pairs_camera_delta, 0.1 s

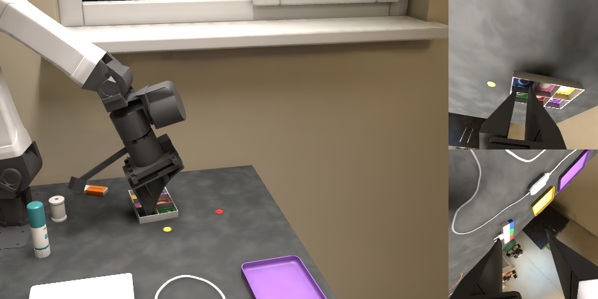R -52 253 364, 62 41 67, -2 -84 54, 75. L -147 107 963, 32 81 49, -34 -39 86, 19. Camera 516, 1 -91 -41

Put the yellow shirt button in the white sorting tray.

R: position x=+0 y=+0 z=+0 | L: position x=+3 y=-12 z=-7 rotation rx=+0.1 ry=+1.0 rz=+0.1 grip=+3
